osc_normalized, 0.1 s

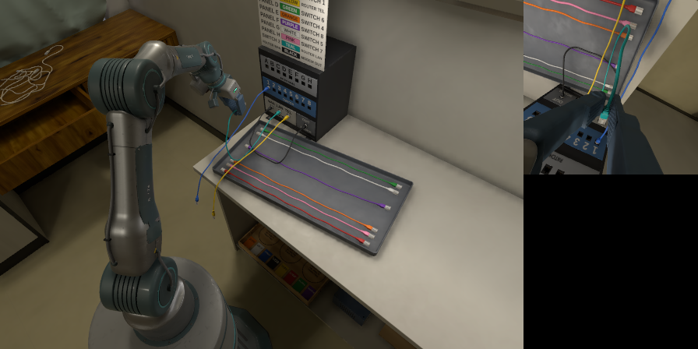R 600 319 940, 33 -7 -94, -15 98 -13, 10. Base. Camera 61 -424 1681, 40 50 -77, 70 -71 -9

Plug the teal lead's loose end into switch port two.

[0.143, 0.017, -0.023, 0.052, -0.021, -0.051, 1.00, 0.000, 0.000, 0.000]
